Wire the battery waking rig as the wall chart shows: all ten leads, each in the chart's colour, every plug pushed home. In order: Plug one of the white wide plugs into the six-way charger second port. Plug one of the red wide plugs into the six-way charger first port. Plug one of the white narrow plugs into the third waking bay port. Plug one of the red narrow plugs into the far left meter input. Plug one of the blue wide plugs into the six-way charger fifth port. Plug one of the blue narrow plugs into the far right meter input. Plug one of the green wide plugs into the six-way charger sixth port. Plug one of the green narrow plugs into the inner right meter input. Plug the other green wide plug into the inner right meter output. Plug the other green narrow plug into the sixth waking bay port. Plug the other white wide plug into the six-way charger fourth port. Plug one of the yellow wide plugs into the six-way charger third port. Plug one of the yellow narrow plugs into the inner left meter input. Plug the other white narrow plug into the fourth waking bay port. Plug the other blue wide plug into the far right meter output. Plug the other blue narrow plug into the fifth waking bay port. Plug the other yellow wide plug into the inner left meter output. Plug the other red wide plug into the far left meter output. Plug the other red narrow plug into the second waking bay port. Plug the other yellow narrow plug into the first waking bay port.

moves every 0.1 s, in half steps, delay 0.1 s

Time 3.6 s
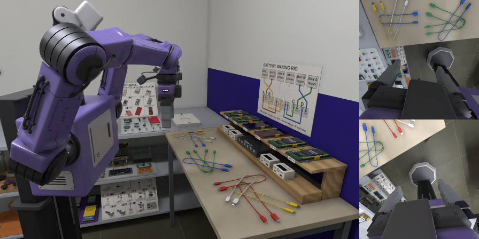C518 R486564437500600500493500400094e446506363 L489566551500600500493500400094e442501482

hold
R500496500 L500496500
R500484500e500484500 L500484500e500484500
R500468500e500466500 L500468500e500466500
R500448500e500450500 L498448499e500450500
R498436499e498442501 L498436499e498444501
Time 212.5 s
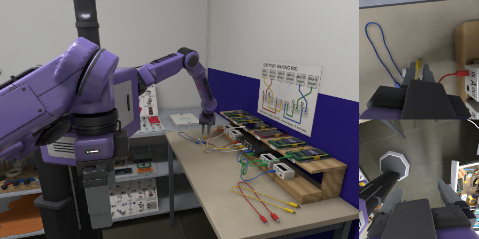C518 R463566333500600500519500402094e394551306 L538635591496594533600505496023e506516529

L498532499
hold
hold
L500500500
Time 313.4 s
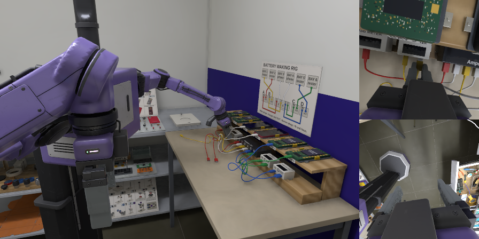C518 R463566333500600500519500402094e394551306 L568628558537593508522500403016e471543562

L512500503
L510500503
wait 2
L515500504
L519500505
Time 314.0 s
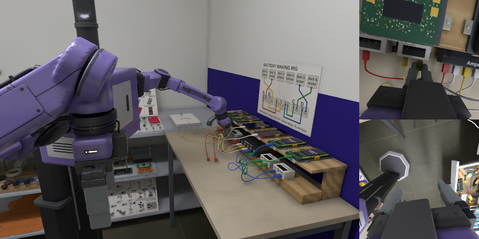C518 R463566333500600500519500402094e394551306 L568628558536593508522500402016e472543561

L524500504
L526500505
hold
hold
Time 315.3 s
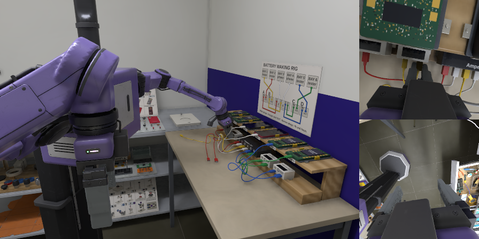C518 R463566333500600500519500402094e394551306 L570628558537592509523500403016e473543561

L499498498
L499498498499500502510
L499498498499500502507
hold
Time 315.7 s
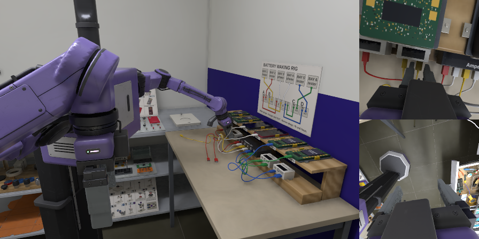C518 R463566333500600500519500402094e394551306 L570628558537592509523500403026e473543561

hold
L496486501
L488456499
L475422493500506500500
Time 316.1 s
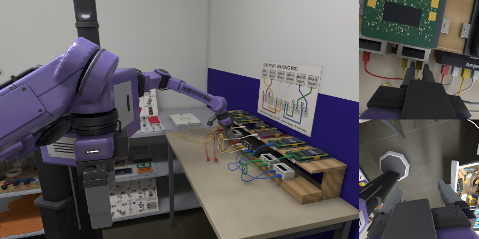C518 R463566333500600500519500402094e394551306 L569627558537593509523500403023e472543561

L461396485500518500500
L450392478499536502500
L441404474499558504500e427490516
L440428467500576508506e439492512
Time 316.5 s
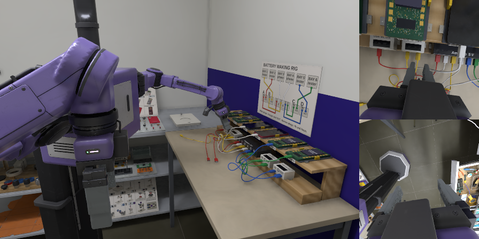C518 R463566333500600500519500402094e394551306 L563611556538593505512500401023e463542564

L443450460500588508500e453494506
L447472450502592509500
L454490442502594507500
L461504438502594507500
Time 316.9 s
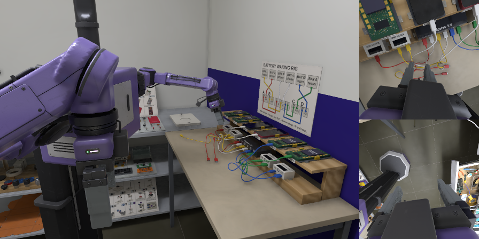C518 R463566333500600500519500402094e394551306 L554603549532594489465501406029e454541565

L467516437502592507500
L474522437504592507500
L476528435505592505500
L479532432505592504500
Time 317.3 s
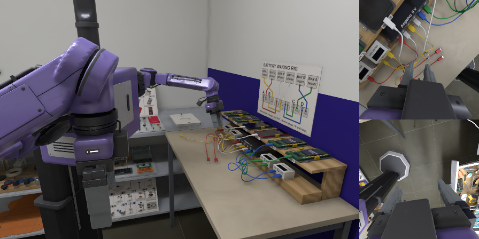C518 R463566333500600500519500402094e394551306 L549605539519595477423500436029e455541565

L480536430505590504500
L481540426506588502500
L482544422506584502500
L482544422506568502500
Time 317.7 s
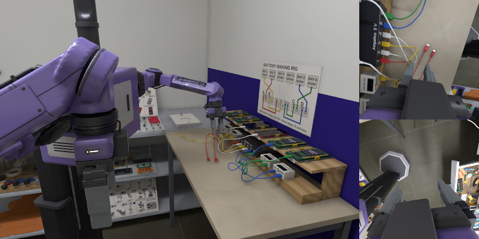C518 R463566333500600500519500402094e394551306 L545611528505596474402500482029e462541564

L483542427504544501500
L485534442502522501500
hold
hold
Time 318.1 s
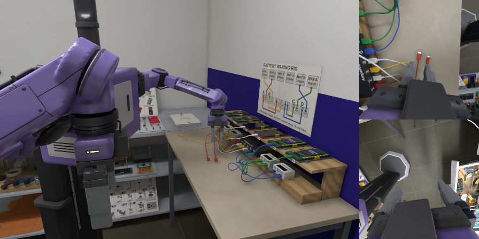C518 R463566333500600500519500402094e394551306 L543618516498597476400500507029e470542562

hold
hold
hold
L501530498500498500500
L501562498500496500500
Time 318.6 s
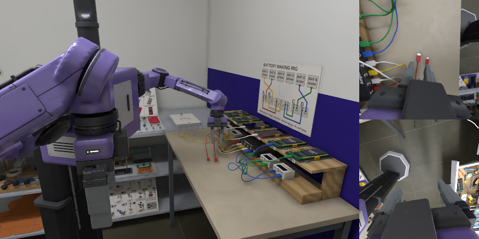C518 R463566333500600500519500402094e394551306 L543619515498597476400500508029e470542562

L499594496500494500500
L501606498500492500500
L499596498
L500576500
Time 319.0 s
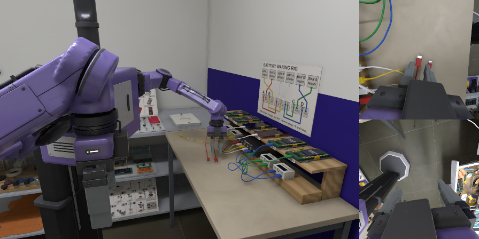C518 R463566333500600500519500402094e394551306 L543633515498597476400499504029e474543561

L500544500
L499522502501500498500
hold
hold
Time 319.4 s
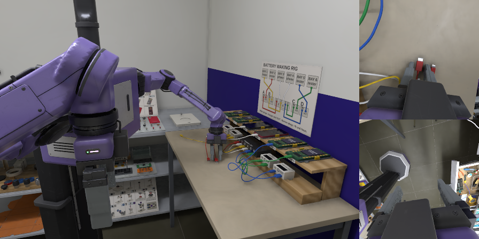C518 R463566333500600500519500402094e394551306 L543640515499597476400499504029e478544559

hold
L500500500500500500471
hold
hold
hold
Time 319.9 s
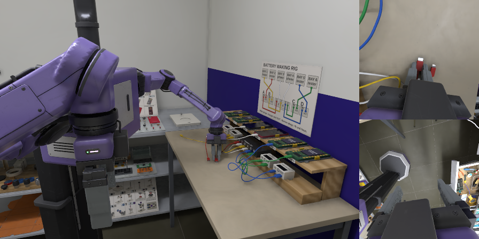C518 R463566333500600500519500402094e394551306 L543641515499597476400500504016e478544559

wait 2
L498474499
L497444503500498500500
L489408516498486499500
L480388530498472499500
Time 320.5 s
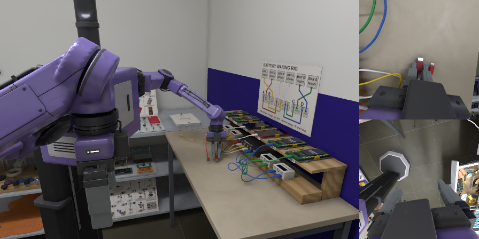C518 R463566333500600500519500402094e394551306 L542636515499597476400500503016e476544560

L472384548496454501500
L470392564496440501500e391488526
L474412580494428500500e395488519
L479432592494422500500
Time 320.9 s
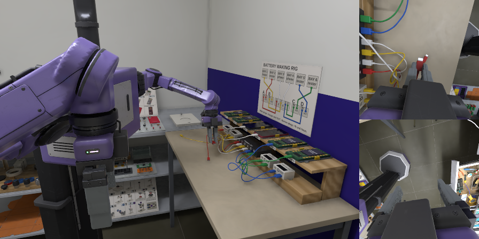C518 R463566333500600500519500402094e394551306 L538617523506597475403501478016e461542564

L487450600494418498500
L494462606494416498500
L500472608495416496500
L504478607495416495500
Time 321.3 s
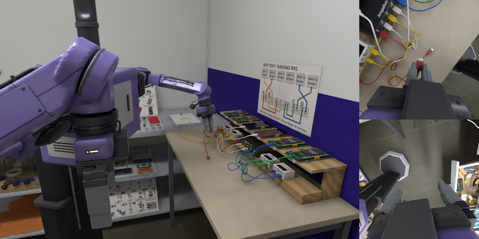C518 R463566333500600500519500402094e394551306 L536609539519596477423500437016e446541566

L509484606497416495500
L512488607497416495500
L523494608498416493500
L535500607500418494500
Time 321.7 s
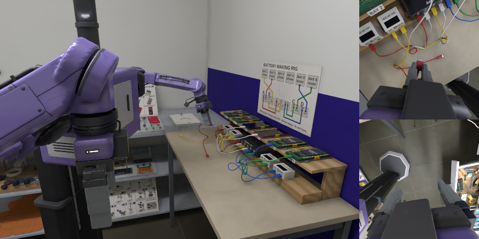C518 R463566333500600500519500402094e394551306 L538606556530594486460499408016e439540565

L555510602500420494500
L574522593502426494500
L592542581502436494500
L598562566504448495500
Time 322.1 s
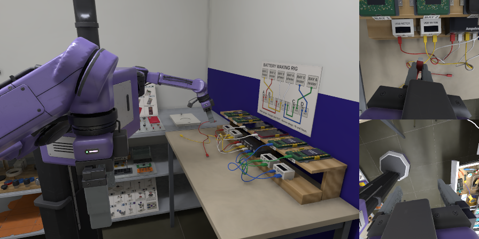C518 R463566333500600500519500402094e394551306 L546608573536593501504499400016e443539566

L583582545503466497500
L557594528
L532586513
L515570504
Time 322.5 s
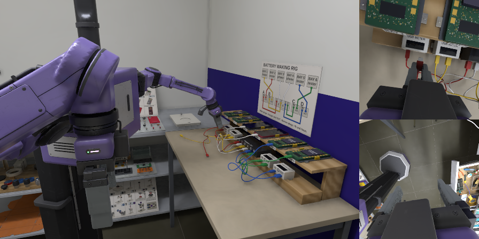C518 R463566333500600500519500402094e394551306 L559621580536593508523500403016e460541565

L506544500
hold
hold
hold
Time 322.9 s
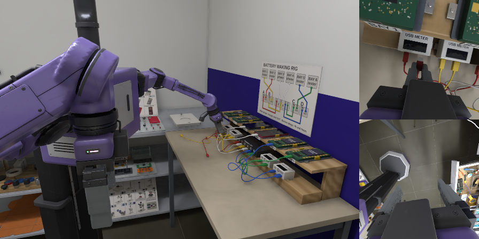C518 R463566333500600500519500402094e394551306 L560628581536593509523500403016e465542564

L500500500
hold
L502500501
L508500500501500498500
L512500501501500496500
L515500504
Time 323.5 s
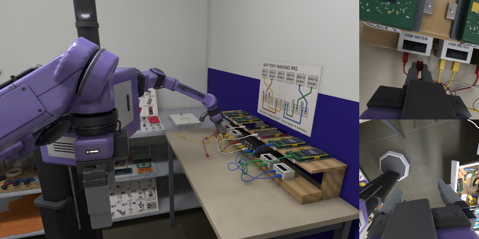C518 R463566333500600500519500402094e394551306 L561629581537593509523500403016e466542564

L515500504
L517500505
L520498503
L524498504
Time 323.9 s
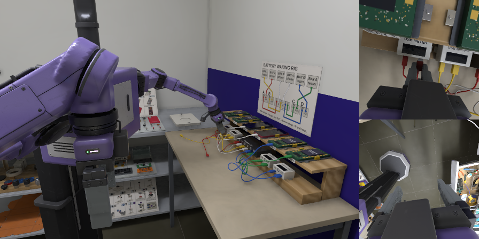C518 R463566333500600500519500402094e394551306 L563629581537592509523500403016e467543563

L526500505
L528500505
hold
L519500505
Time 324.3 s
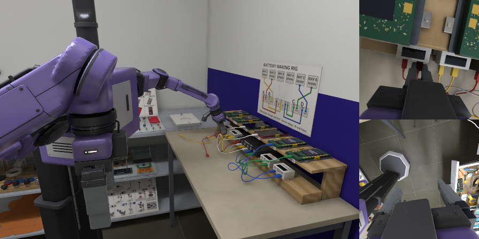C518 R463566333500600500520500402094e394551306 L564629582536593509523500403016e470543562

R504500501 L522500504
hold
hold
hold
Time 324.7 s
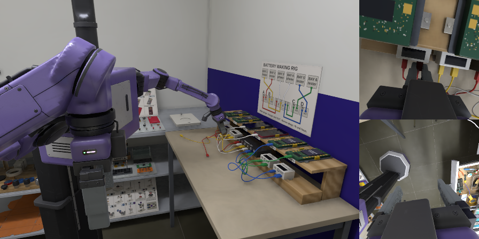C518 R462566333501600500519500402094e394551306 L564629582535593509523501403016e471543562

L510500501
R507500504 L498500499
L496500499
hold
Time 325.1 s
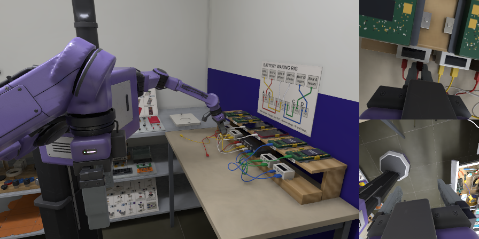C518 R462566333500600500519500402094e394551306 L564629582536593509523501403016e470543562

hold
hold
R502500499 L499498498
hold
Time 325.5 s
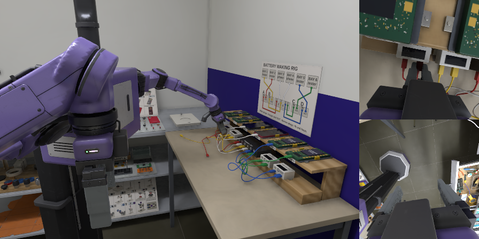C518 R463566333500600500519500402094e394551306 L564629582538592509523501403016e469543563

hold
hold
R496500499 L499498498498502499510
L499498498500500500507
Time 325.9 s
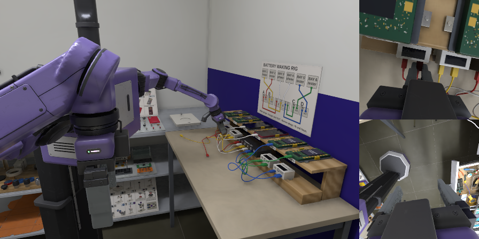C518 R463566333500600500519500402094e394551306 L564629582538592509523500403016e468543563

L499498498500500500500
L498500499500500500500
L494486498
L485462496
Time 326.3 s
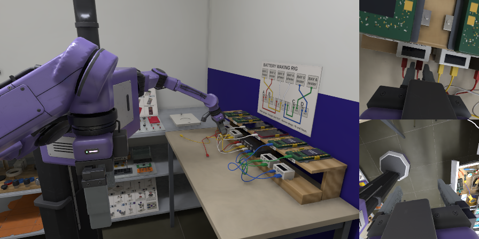C518 R463566333500600500519500402094e394551306 L564629581538592509523500403023e468543563

R500500500 L467434483500506500500
L448418463500514500500
L437420443499530502500
L435434433499552502500
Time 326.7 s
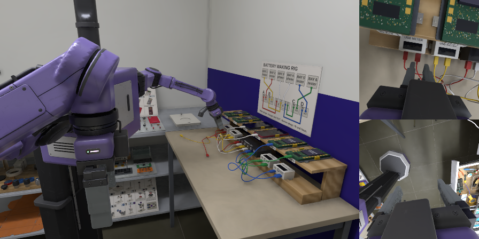C518 R463566333500600500519500402094e394551306 L558619578539592507519500402023e460541565

L443456429501570504503
L449472430501582504500
L454484432500588506500
L460490433500590506500
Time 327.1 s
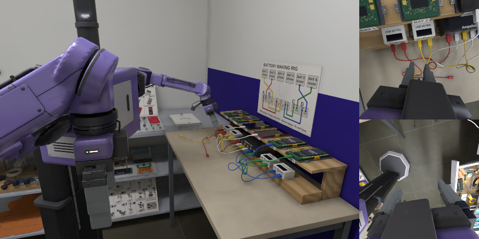C518 R463566333500600500519500402094e394551306 L549611567537593494482501402026e448541566

L463494432500590506500
L464498432501590504500
L466504433501588504500
L468508433501588504500
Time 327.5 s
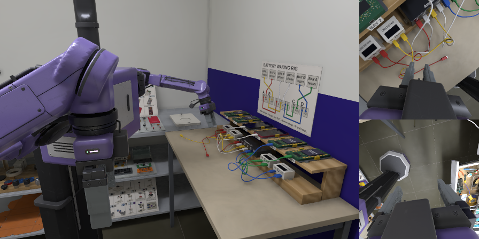C518 R463566333500600500519500402094e394551306 L543610556527594479437501423026e446542566

L469512430501588502500
L470516426503588503500
L471522422504584501500
L473526418504578501500
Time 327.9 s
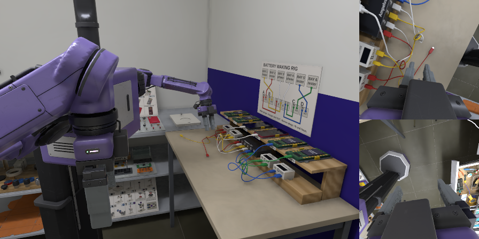C518 R463566333500600500519500402094e394551306 L538612545513595470407500462026e449542566

L474530418502564501500
L477530425502540501500
L483524441499520502500
L489514464
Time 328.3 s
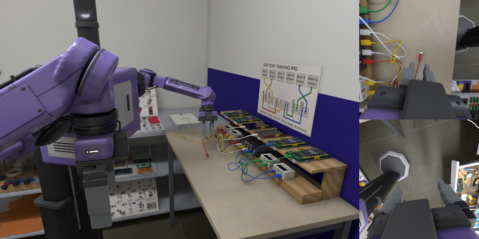C518 R463566333500600500519500402094e394551306 L534617532502595469400500495026e453543565

L496506484500502500500
hold
L500500500
hold
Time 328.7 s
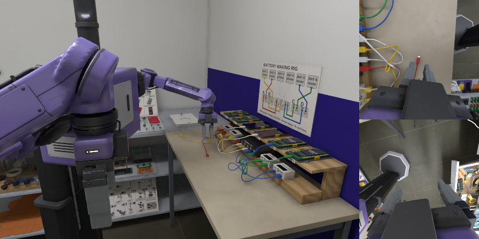C518 R463566333500600500519500402094e394551306 L533618529501595469400500497026e454543565

L500504500
L500530500
L499564502
L499594502
L499608502
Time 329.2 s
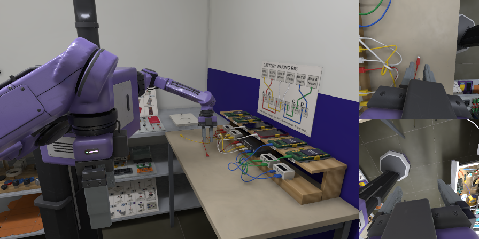C518 R463566333500600500519500402094e394551306 L533624529501595469400500496026e456543565

L499596502
L499576502
L499546502
hold
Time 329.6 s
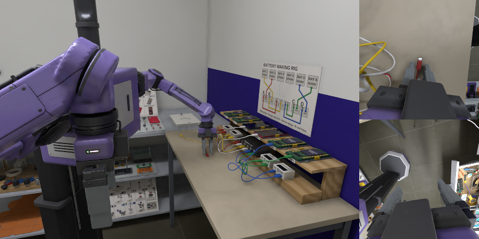C518 R463566333500600500519500402094e394551306 L533639529501595469400500497026e462543564

L499508502500500500500
hold
hold
L500500500500500500474
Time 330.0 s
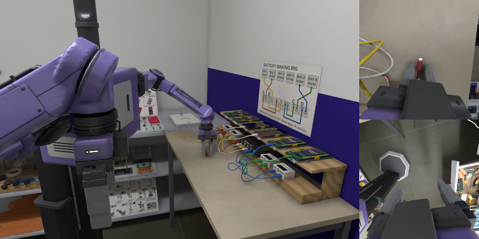C518 R463566333500600500519500402094e394551306 L533641529501595469400500497026e464544564

hold
hold
hold
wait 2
L500472500
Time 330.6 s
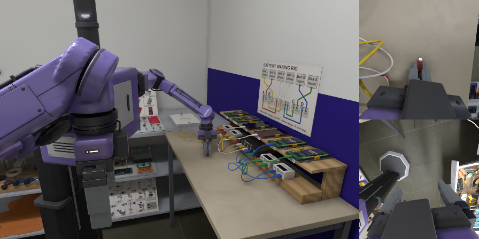C518 R463566333500600500519500402094e394551306 L533641529501595469400500497012e464544564

L499442502500498500500
L501408511500482500500
L505388520500462500500e435488511
L506388531500440500500
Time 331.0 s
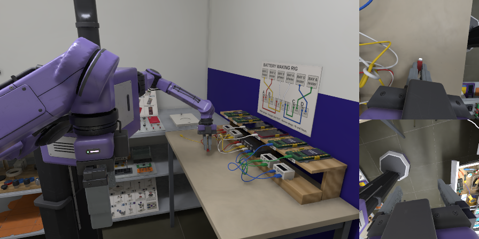C518 R463566333500600500519500402094e394551306 L533631530503595469400500492012e459543565

L510396538499424502500
L517412544499414502500
L524426550499410502500
L531440554500410500500
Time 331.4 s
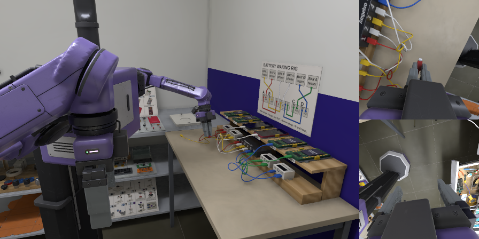C518 R463566333500600500519500402094e394551306 L535615536515595473412500452012e448541566

L538450558500408500500
L546460560501408498500
L550468561501408498500
L555476565501410498500
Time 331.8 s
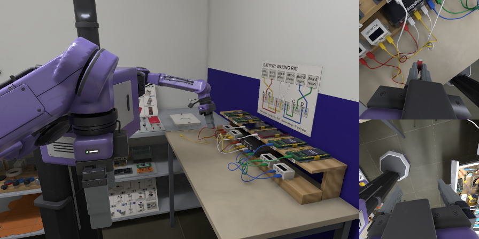C518 R463566333500600500519500402094e394551306 L541607545526595484447500415012e445540566

L559480566500410500500
L568482570500410500500
L576486570500414500500
L588494565501432498500
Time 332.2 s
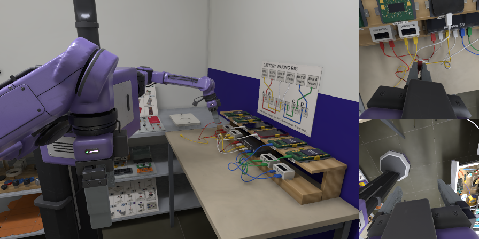C518 R463566333500600500519500402094e394551306 L551603556530595498495500400012e450539566

L592504558501452498500
L584510541502474499500
L569512527
L542508513
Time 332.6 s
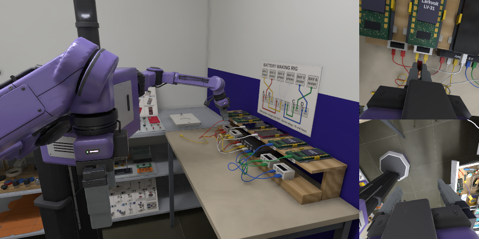C518 R463566333500600500519500402094e394551306 L565604565530595506522500402012e464540564

L521504506
hold
L500500500500500500500
hold
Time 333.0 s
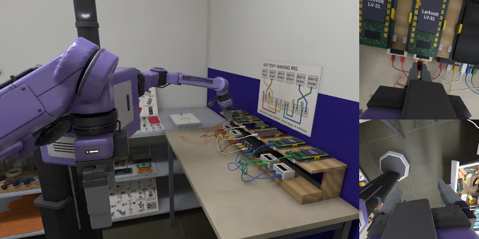C518 R463566333500600500519500402094e394551306 L569605567530595507523500403012e469541562

hold
L506502502501500496500
L510502503502500494500
L514502504502500494500
L516500502
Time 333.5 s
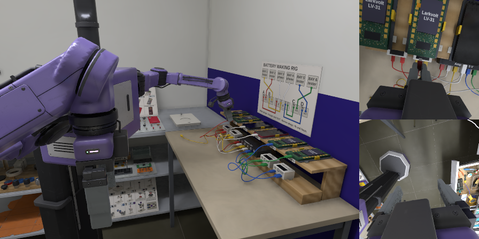C518 R463566333500600500519500402094e394551306 L570605567532594508523500403012e469541562

L516500502
L516500502
L518500503
L522500504
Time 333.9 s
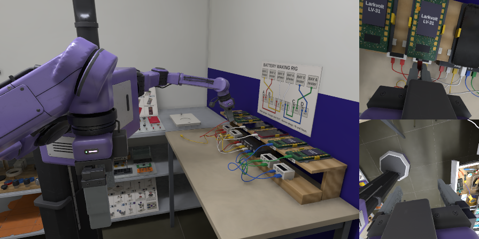C518 R462566333500600500519500402094e394551306 L571605567532594508523500403012e471541562

L524500504
L526500505
hold
L519500505500500494500
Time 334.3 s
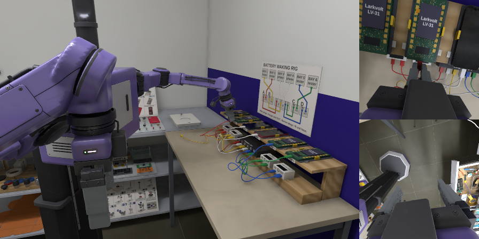C518 R462566333500600500520500402094e394551306 L573605567531595508523500403012e473541561

hold
L520500503
hold
L519500505
L514500504
L502500501
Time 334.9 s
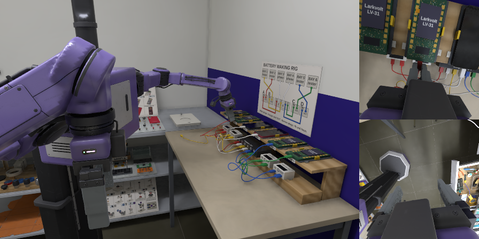C518 R462566333501600500519500402094e394551306 L573605567531595507522500403012e474541561

L496500499
hold
hold
hold
